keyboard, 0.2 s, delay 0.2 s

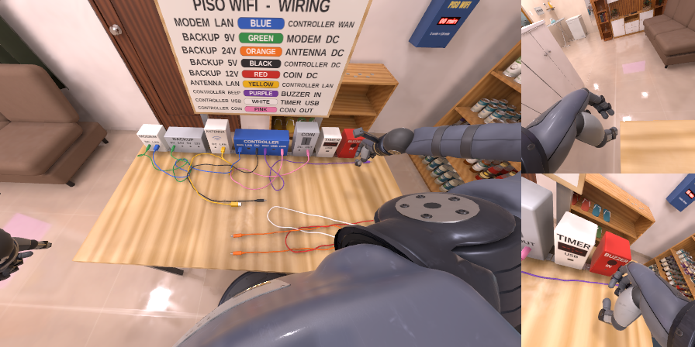R 387 542 457, -13 99 -2, 37 7 93, 11, tips 17 29 106, 17 66 108, 7 43 74, -10 40 66, -22 39 59. L -549 449 98, -12 93 34, 94 0 33, 22, tips 14 -28 124, 23 -65 125, 7 -66 125, -10 -40 66, -22 -39 59. Base. Head -26 54. Camera 624, 0 81 58, 100 0 0

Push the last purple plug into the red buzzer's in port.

R> d21 f2 w4 q4
